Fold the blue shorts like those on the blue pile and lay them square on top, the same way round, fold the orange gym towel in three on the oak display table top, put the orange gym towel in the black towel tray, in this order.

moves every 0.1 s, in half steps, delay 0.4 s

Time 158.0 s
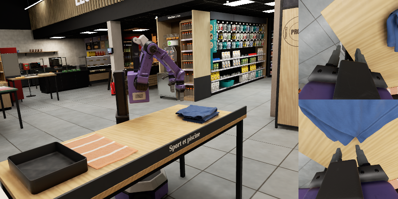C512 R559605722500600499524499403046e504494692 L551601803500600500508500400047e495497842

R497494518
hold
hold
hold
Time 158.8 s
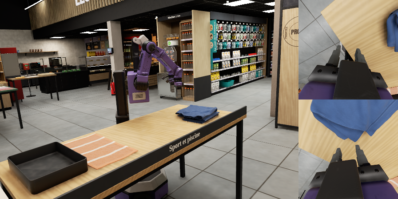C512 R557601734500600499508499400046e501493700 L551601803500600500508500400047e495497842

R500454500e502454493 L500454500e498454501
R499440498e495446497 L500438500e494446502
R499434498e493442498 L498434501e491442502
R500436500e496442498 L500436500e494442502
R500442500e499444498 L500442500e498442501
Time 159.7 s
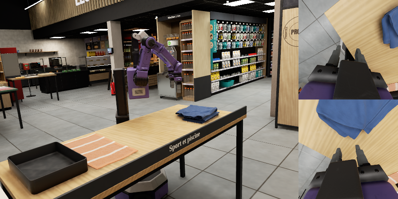C512 R557589734500600499508500400046e501483698 L551589803500600500508500400047e494486843

R498444501e500444500 L500444500e500444500
R500444500e500444500 L500444500e500444500
R500448500e501444502 L500448500e500444500
R500458500e508446504 L500458500e506446498
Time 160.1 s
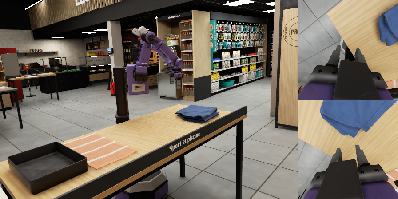C512 R557580734500600500508500400046e501474698 L551580803500600500508500400047e494478843

R500474500e508462504 L500474500e506462498
Re505478503 Le504478499
hold
hold
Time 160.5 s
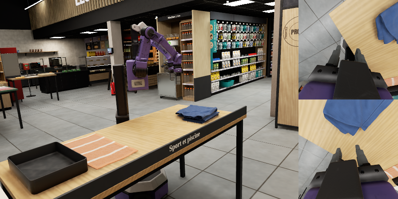C512 R557571734500600500508500400046e501465698 L551571803500600500508500400047e494469843

hold
hold
B496500500
B487500500
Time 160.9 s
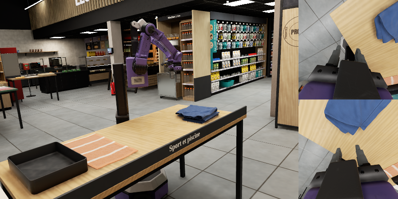C512 R557568734500600499508499400046e502460699 L551568803500600500508500400047e495464842

B474500500
L492496499 B463500500
L486494498500500497500 B453500500
B445500500
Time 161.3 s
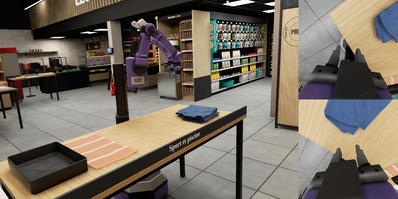C512 R556568734499600499508500400046e501460699 L551568803499600500508500400047e495464842

B437500500
L500500500 B433500500
B430500500
B430500500
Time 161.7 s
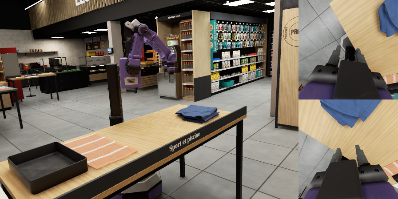C512 R540568732499600499508500400046e488460698 L534568802500600500508500400047e481464841

B432500500
B436500500
B441500500
B448500500
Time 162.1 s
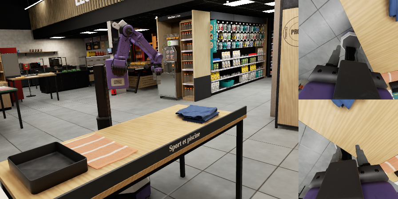C512 R512568730499600499508500400046e461460696 L506568800500600500508500400047e454464839

B458500500
B468500500
B480500500
B491500500
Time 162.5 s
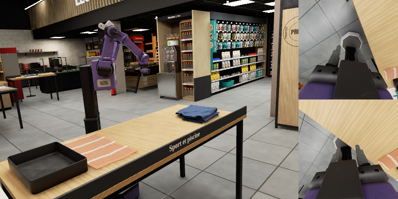C512 R486568728500600500508500400046e434460694 L480568797500600500508500400047e427464836

B499500498
B501500493
B501500486
B500500479
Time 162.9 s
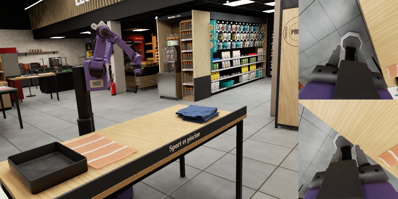C512 R473568727500600500508500400046e420460692 L468568796501600500508500400047e413464835

R495498497 B500500473
L497498497 B499500468
B500500463
B500500458
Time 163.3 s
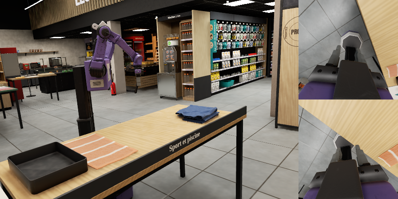C512 R474568725499600499505499400046e418460692 L470568794500600500505500400047e414464835

B500500453
B500500448
B500500443
B500500438
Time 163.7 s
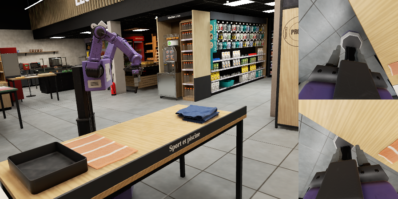C512 R470568715500600500496499400046e413460688 L473568785500600500496500400047e421464831

R499500498 B500500434
B500500430
L499500498 B500500426
B500500423
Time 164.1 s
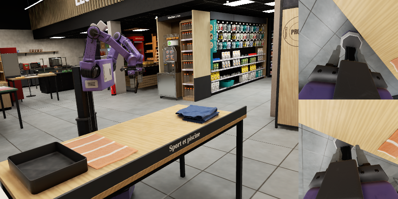C512 R463568701499600500481499402046e403460684 L477568770500600500480500402047e432464824

B500500420
B500500418
R499500498500502500500 B500500415
B500500413
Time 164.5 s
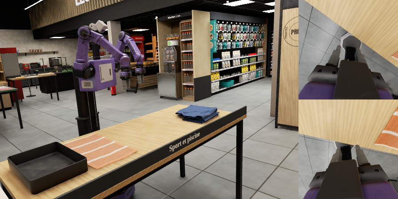C512 R451568685499600500461499408046e388460680 L478568749500600500461500408047e444464811

B500500411
B500500411
B500500410
B500500409
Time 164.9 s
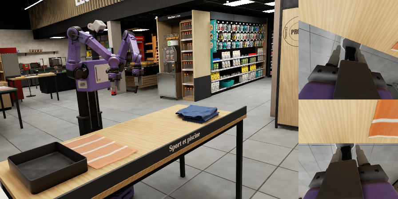C512 R432568669499600500440500420046e371460679 L474568725500600500440500420047e456464794

L500500500 B500500408
B500500409
B500500410
B500500411
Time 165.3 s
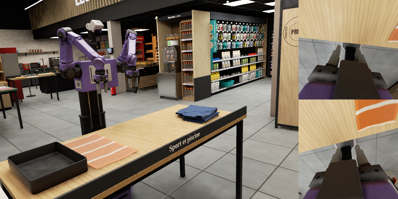C512 R409568658499600500421500438046e352460683 L463568701500600500422500438047e464464772

B500500413
B500500415
B500500417
R501498502 B500500419
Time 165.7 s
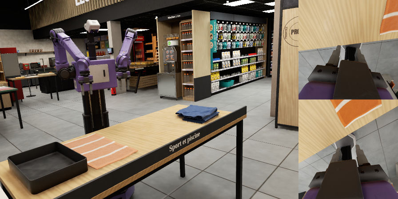C512 R383568653499600500408500461046e334460692 L447568681500600500408500460047e465464749

B500500422
B500500426
B500500430
B500500434
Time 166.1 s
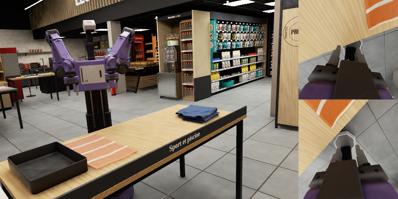C512 R358568654500600501401500484046e321460704 L427568666500600500401500483047e462464728

B500500438
B500500442
B500500447
B500500452
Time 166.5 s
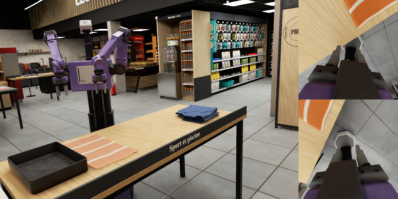C512 R338568660500600501400500505046e311460718 L408568657500600500400500504047e454464710

B500500458
R502500499 L503498500 B500500463
B500500468
B500500473
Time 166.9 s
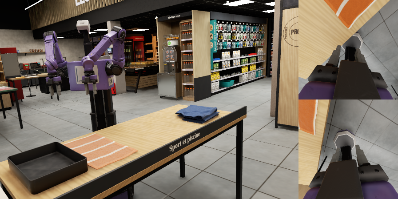C512 R323568668500600501402500521046e306460729 L391568654500600500402500521047e445464698

R503500500500498500500 B500500479
B500500486
L503500500 B500500492
B501500497
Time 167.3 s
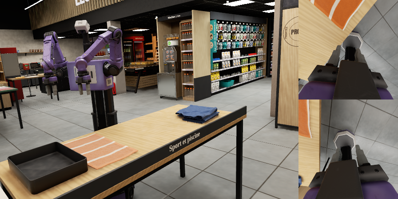C512 R315568674500600501405500531046e304460737 L381568653500600500405500531047e439464691

R502500499 B507500499
B516500500
B526500501
B536500501
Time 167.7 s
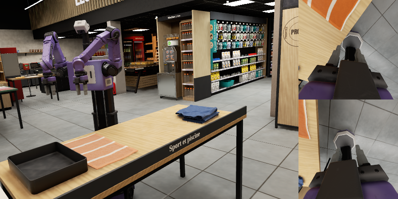C512 R312568676500600501406500534046e303460740 L377568653500600500406500534047e436464688

B545500501
B553500500
B560500500
B565500500
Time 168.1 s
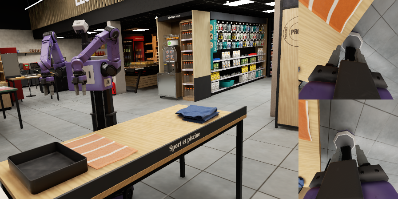C512 R310568670500600500406500534046e301460735 L376568646500600500406500534047e434464682

B569500500
B572500500
B573500500
B572500501
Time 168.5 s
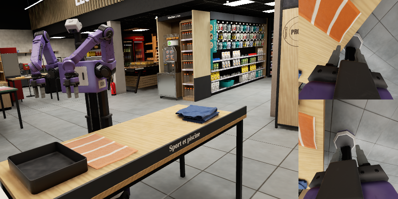C512 R302568648500600500406500534046e294460715 L368568625500600500406500534047e427464663

B569500501
B566500500
B561500500
B555500500
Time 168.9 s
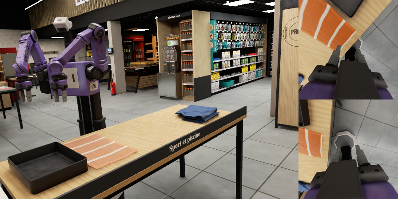C512 R292568620500600501406500534046e284460688 L358568596500600500406500534047e418464635

B547500500
B538500500
B528500500
B518500500
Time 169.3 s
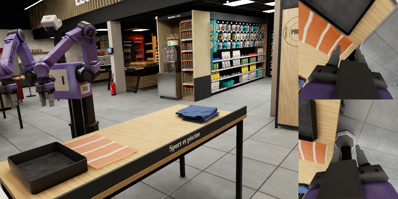C512 R283568594500600501406500534046e275460662 L349568571500600500406500534047e408464609

B509500500
B502500504
B499500512
B499500522
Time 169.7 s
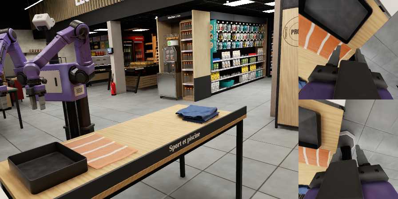C512 R278568580500600501406500534046e270460646 L344568557500600500406500534047e403464594

B500500531
B501500540
R502500496 B500500548
L502500499500498500500 B500500556
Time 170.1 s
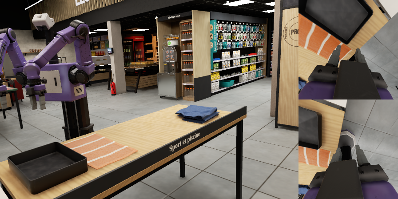C512 R279568579500600501405500532046e269460643 L346568557500600500405500532047e403464592

B500500563
B500500569
R503500500 L503500500 B500500574
B500500579
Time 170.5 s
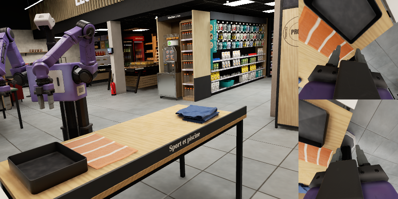C512 R289568571500600501402500520046e271460635 L358568557500600500402500521047e410464599

B500500583
L501500502 B500500585
B500500586
B500500587
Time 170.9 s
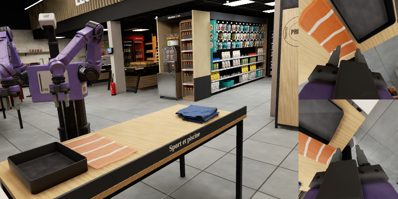C512 R308568562500600501400500500046e277460622 L378568563500600500400500500047e419464613

B500500586
B500500584
B500500581
B500500578
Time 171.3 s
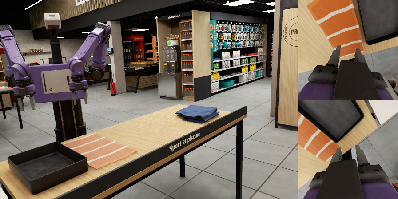C512 R332568557499600501403500476046e287460607 L400568574500600500403500475047e428464633

B500500573
B500500567
B500500560
B500500552
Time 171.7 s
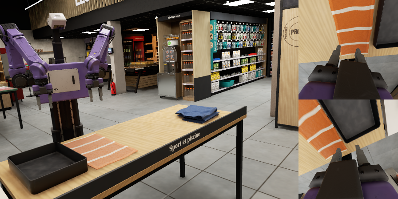C512 R357568557499600500411500454046e301460595 L418568590500600500412500453047e431464655

L499500498 B500500544
R497500500 B500500536
L497500497 B500500528
B500500518
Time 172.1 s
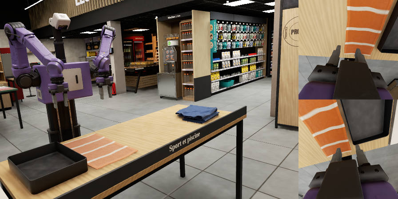C512 R375568562499600500422499438046e314460588 L430568606500600500422500437047e430464672

R499500498 B500500508
R497500497
hold
hold
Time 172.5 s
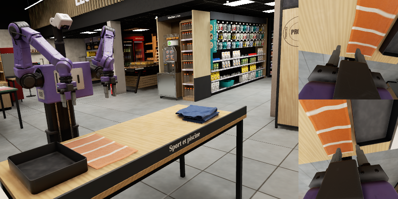C512 R384568565499600500428499431046e322460586 L434568614500600500429500430047e428464681

hold
hold
R500506503 L498506501
R500512503 L497512500
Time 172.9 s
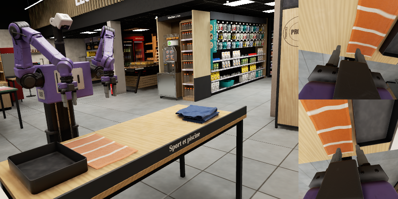C512 R385568565499600500429500430046e323460585 L434568614500600500429500429047e428464682

R498524504 L492524499
R498534507 L489532499
R496546511 L484544500
R496556514 L483554501
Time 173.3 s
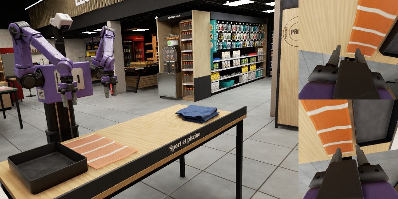C512 R385568566499600500429500430046e323460585 L434568615500600500429500430047e428464682

R492566519 L477564503500502500500
R489574522 L471572505
R486578524 L468576508
R484582528499502498500 L465580510
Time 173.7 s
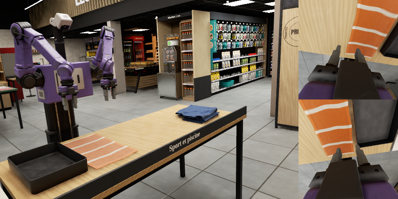C512 R384574567499600500429500430046e326461585 L432574614500600500429500430047e428464679

R481580531 L463580512
R478580533 L462578513500502500500
R476578534 L460576517
R475572533 L461572518
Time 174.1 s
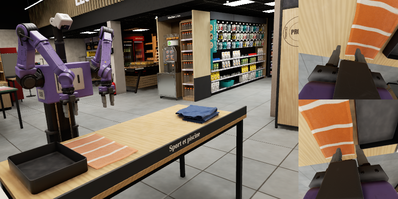C512 R383586570499600500429499430046e333463584 L428585615500600500429500430047e427466671

R483552524e535524482 L472552513
R490528513502500499500e508516465 L483528508
Re488510450
Re480508447
